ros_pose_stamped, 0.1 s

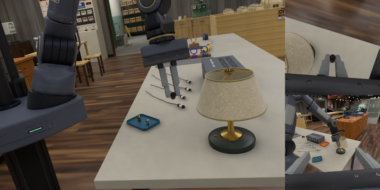R 366 -61 1186, 6 98 -17, 100 -6 5, 110. L 453 376 943, 27 -9 -96, -45 -89 -4, 12. Camera 916 58 1141, -84 43 -33, 49 86 -15
right_pose: {position: {x: 0.3661, y: -0.0610, z: 1.1864}, orientation: {x: -0.543, y: -0.536, z: -0.482, w: 0.430}}
right_gripper: {position: 0.1100}
left_pose: {position: {x: 0.4526, y: 0.3756, z: 0.9431}, orientation: {x: 0.963, y: -0.230, z: 0.143, w: 0.011}}
left_gripper: {position: 0.0124}

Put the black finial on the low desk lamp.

right_pose: {position: {x: 0.3660, y: -0.0607, z: 1.1864}, orientation: {x: -0.543, y: -0.536, z: -0.483, w: 0.430}}
left_pose: {position: {x: 0.4588, y: 0.4022, z: 0.9696}, orientation: {x: 0.950, y: -0.220, z: 0.221, w: 0.030}}
left_gripper: {position: 0.0002}
